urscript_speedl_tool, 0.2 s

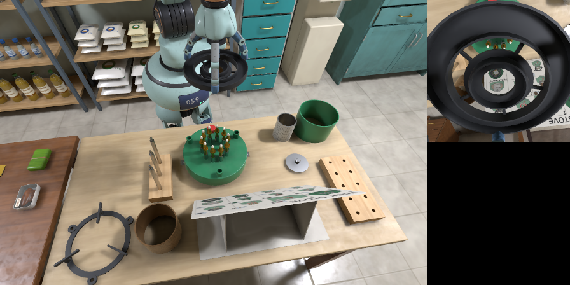R 1 338 501, 0 100 0, 86 0 -52, 142, tips 0 -88 143, 76 44 143, -76 44 143. Base. Camera 766, -1 80 61, 100 1 0

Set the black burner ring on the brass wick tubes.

speedl(in_tool([-0.004, -0.004, 0.224, 0.00, 0.00, 0.00]), a=5)
rq_move(0)
set_thumb([0.000, 0.000, 0.000])
set_index([0.000, 0.000, 0.000])
set_middle([0.000, 0.000, 0.000])
set_base([0.000, 0.000, 0.00])
